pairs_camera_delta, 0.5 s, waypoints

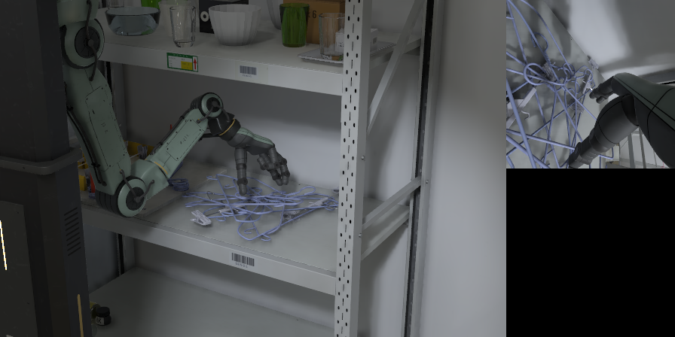R 26 42 2176, 26 96 -5, 79 -19 58, 115, tips 19 -11 148, 30 124 150, 8 124 150, -13 49 79. Base. Camera 901, -1 -94 -35

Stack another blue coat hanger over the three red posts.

position x=+13 y=+42 z=+0 rotation rx=-0.3 ry=-0.6 rz=-0.1 grip=-1 thumb thumb_x=+0 thumb_y=+0 thumb_z=+0 index index_x=+0 index_y=+0 index_z=+1 middle middle_x=+0 middle_y=+0 middle_z=-1 ring ring_x=+0 ring_y=+0 ring_z=-1 | base forward=+0 left=+0 turn_left=+0.0
